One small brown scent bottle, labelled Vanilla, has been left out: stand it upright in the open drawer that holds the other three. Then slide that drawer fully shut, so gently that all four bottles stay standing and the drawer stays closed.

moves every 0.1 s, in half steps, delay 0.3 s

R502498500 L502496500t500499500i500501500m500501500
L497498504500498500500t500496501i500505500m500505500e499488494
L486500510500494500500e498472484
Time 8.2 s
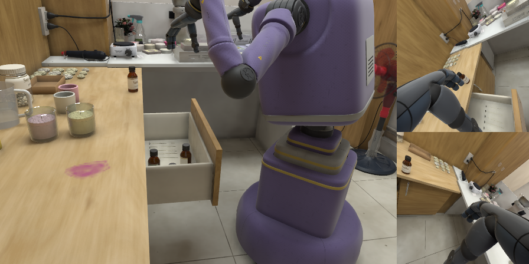C526 R536542572500600500418500558083t517489604i526592607m507592607e578487631 L491542497500600500582501443083t517511604i526408607m507408607e531553438

L467504522500490500500t500495501i500505500m500505500e491456481
R504496501 L447508535500484500500t500492502m500501501
L432510543500478500500t500483502i500509501m500504501
L423512548500474502500t500494501i500504500m500502500
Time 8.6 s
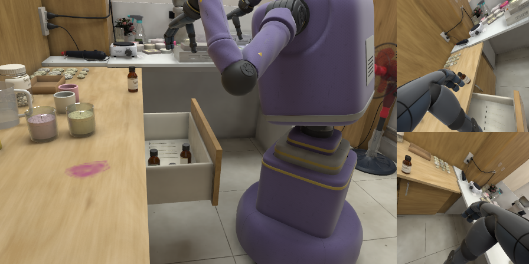C526 R536542572500600500418500558083t517489604i526592607m507592607e578487631 L487543500500600500584500446078t517507605i526413607m507413607e530548435

L427512547500476502500t500490501i500509500m500504500
L437510536500480502500t500509498i500498499m500498499
L446506527502482502500e477346519
L446506529502480502500e474360543
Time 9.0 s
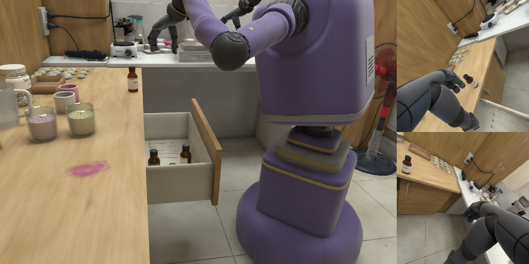C526 R536542572500600500418500558083t517489604i526592607m507592607e578487631 L473545508500600499591499459063t517496607i526418607m507418607e523534434

L434514539502478500500e459376575
L423518548502476500500t500502500
L427528548502480502500
L440536540500484502500
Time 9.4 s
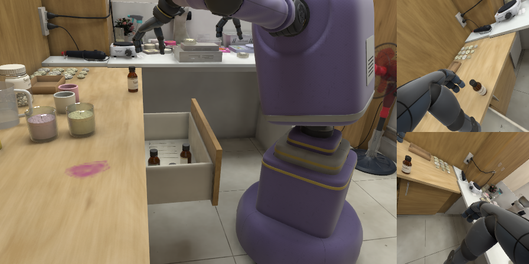C526 R536542572500600500418500558083t517489604i526592607m507592607e578487631 L458549516500600499597499475073t517504605i526416606m507416606e515495443

L462534525
L482524514502496502500
L495510505
hold
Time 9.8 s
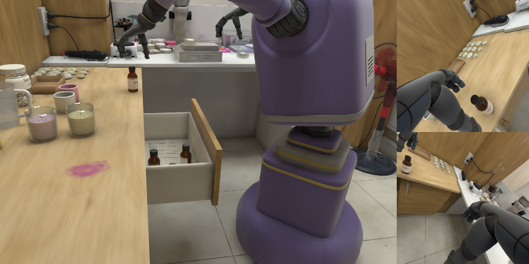C526 R536542572500600500418500558083t517489604i526592607m507592607e578487631 L444556525501600499599499487074t517505605i526415606m507415606e506487460

hold
hold
hold
hold
L504494499
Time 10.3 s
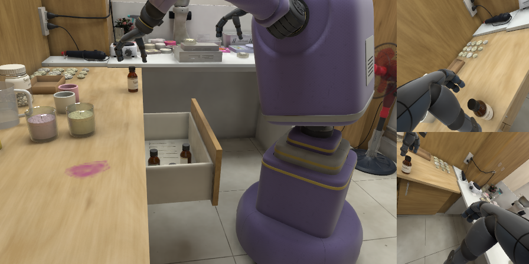C526 R536542572500600500418500558083t517489604i526592607m507592607e578487631 L443558526500600500599500487074t517505606i526415606m507415606e505487461

L506494499
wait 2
L502504502t500497500i500503500m500503500
L501516504t500495500i500506500m500506500
L501536504t500495500
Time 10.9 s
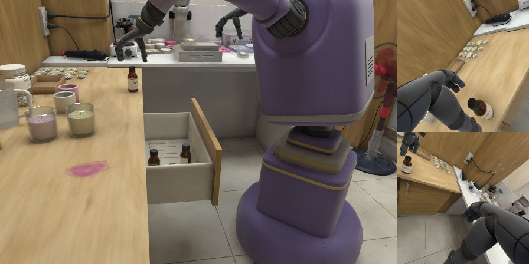C526 R536542572500600500418500558083t517489604i526592607m507592607e578487631 L444558526500600500599500487074t517505606i526415606m507415606e506487461

L501550504t500495500i500506500m500506500
L504556503t500495500i500505500m500505500
L504552503t500495500i500505500m500505500
L504540501t500495500i500505500m500505500
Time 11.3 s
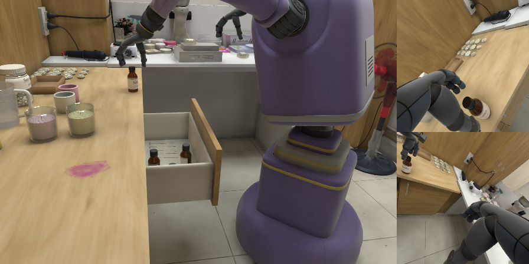C526 R536542572500600500418500558083t517489604i526592607m507592607e578487631 L444564526500600500599500487063t517500606i526421606m507421606e504489463

L504524501t500495500i500505500m500505500
L504510501500500500500t500496500i500505500m500505500
Lt500496500i500505500m500505500
Lt500496500i500505500m500505500
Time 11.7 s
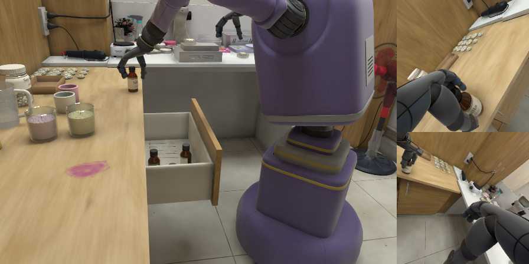C526 R536542572500600500418500558083t517489604i526592607m507592607e578487631 L444575527500600500599500487051t517494606i526427606m507427606e501493466

L502496500t500496500i500505500m500500501
Lt500496500i500505500m500499500
Lt500496500i500505500
Lt500496500
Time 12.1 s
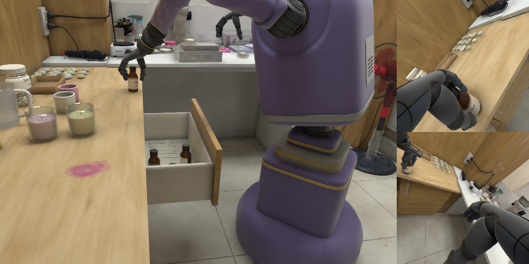C526 R536542572500600500418500558083t517489604i526592607m507592607e578487631 L444576527500600500599500487040t517489606i526433606m507433606e501493466

Lt500496500i500505500m500497500
Lt500496500i500505500
Lt500496500
Lt500501500
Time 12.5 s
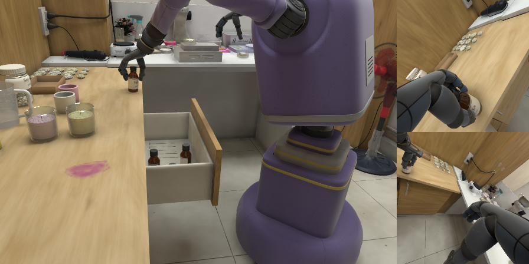C526 R536542572500600500418500558083t517489604i526592607m507592607e578487631 L444576527500600500599500487035t517484606i526434607m507434607e501493466

Lt500488498i500510498m500506499
Lt502474492i500520494m500511497
Lt504463484i500526489m500515495
hold
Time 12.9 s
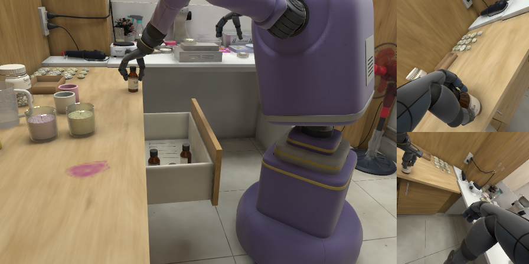C526 R536542572500600500418500558083t517489604i526592607m507592607e578487631 L444576527500600500599500487032t517482606i526435607m507435607e501493466

Lt501464484i500527488m500515495
Li500527489
hold
hold
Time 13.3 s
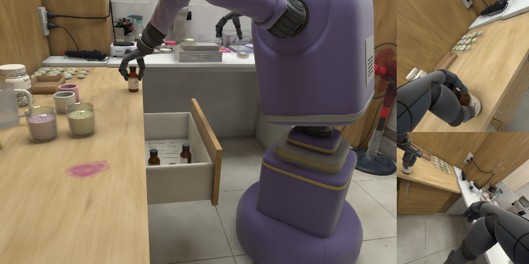C526 R536542572500600500418500558083t517489604i526592607m507592607e578487631 L444576527500600500599500487028t521479605i526436606m507436606e501494466

hold
hold
L502494500t498465484
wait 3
R504494501 L502492500
R504484501e506488499 L504482501e501486506
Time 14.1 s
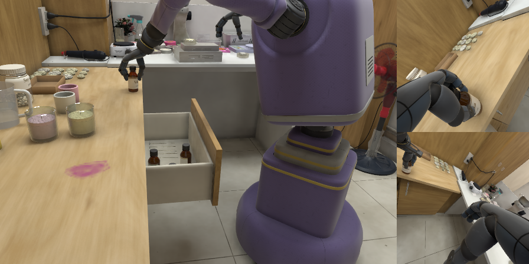C526 R536542572500600500418500558083t517489604i526592607m507592607e578487631 L444576527500600500599500487028t520479605i526436606m507436606e501493466

R504470499e510472497 L504468501e503472508
R506458499500500502500e515460494 L504454501e507458509
R506450499e517454494 L504446499t497465484e509452511
R502444500e519454497 L502440498e511450508
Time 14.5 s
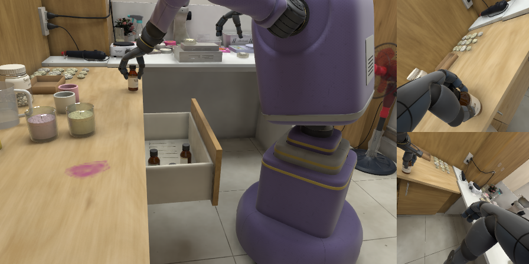C526 R536538572500600500418500558083t517489604i526592607m507592607e579483630 L444572527500600500599500487028t520479605i526436606m507436606e502490466

R502454500e515462496 L502450500e507460509
R502460500e513466496 L502458500e505462509
R504456501e513460496 L504454501e507458511
R504454501e515456494 L504450501e506454513
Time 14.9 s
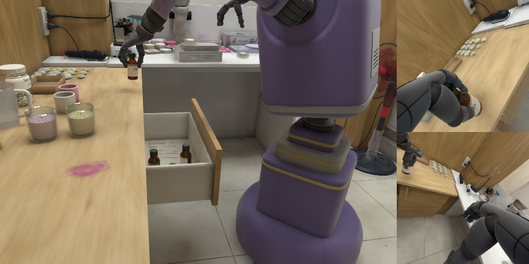C526 R536529572499600500418500558083t517489604i526592607m507592607e582475629 L444562527500600500599500487028t519480605i526436606m507436606e503482467

R504452501e515456494 L504450501e506454513
R502454500e513458496 L502454500e506458513
R502454502e513458496 L502454500e507458511
R502454502e513458496 L502454500e507458511
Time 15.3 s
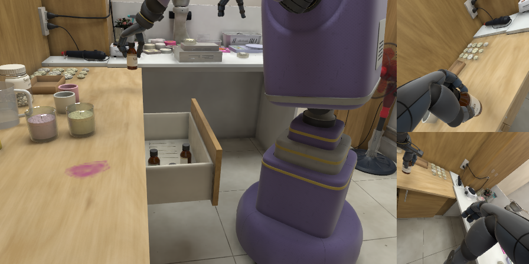C526 R536518572500600500418500558083t517489604i526592607m507592607e587464628 L444552527500600500599500487028t519480605i526436606m507436606e506471469

R502456500e511460495 L504454501e507460511
R502458500e511462495 L502456500e505462511
R502458502e511462495 L502458500e505462511
R502462502e508466497 L502462500e504466513
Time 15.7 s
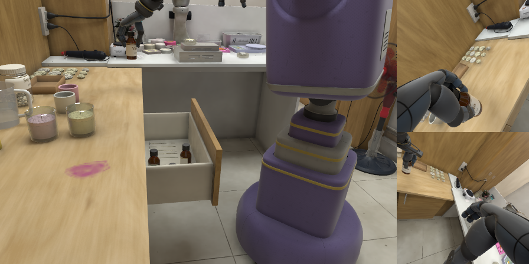C526 R536509572500600500418500558083t517489604i526592607m507592607e589454627 L444543527500600500599500487028t519480605i526436606m507436606e507461470

R502474500e505474497 L504472501e502474512
R502486500e502486498 Le498486512
L502494500
Lt497465484
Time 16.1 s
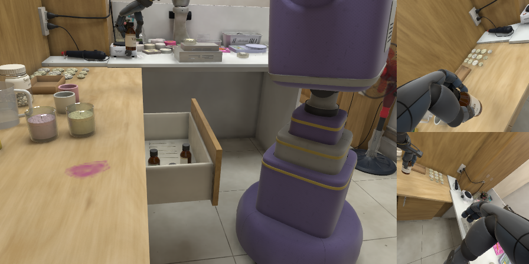C526 R536502572500600500418500558083t517489604i526592607m507592607e591448626 L444536527500600500599500487028t519480605i526436606m507436606e508455471

hold
R504496501500500500500
hold
hold
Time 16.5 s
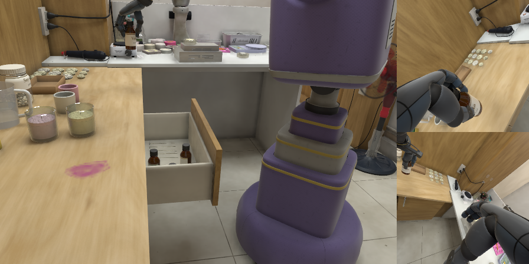C526 R536502572500600500418500558083t517489604i526592607m507592607e591446626 L443536527500600500599500487028t517480605i526436606m507436606e508453472

hold
hold
R504496501
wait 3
L503494496
L500492488
L499492480500498500500
